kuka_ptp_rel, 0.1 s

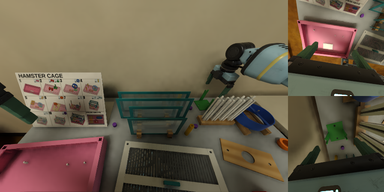R joints 122 44 -92 59 92 -91 98, 634 -409 911, 0 0 -100, -99 -13 0, 110. L joints 143 73 -77 129 120 -113 62, 330 329 1081, -2 1 -100, -1 -100 -1, 110. Torso joints 372. Base. Head 0 45. Camera 208 0 1276, 71 0 -71, 0 -100 0

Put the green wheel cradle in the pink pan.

R: PTP_REL {A1 -0.58, A2 0.23, A3 0.04, A4 0.53, A5 -0.26, A6 0.73, A7 0.66}
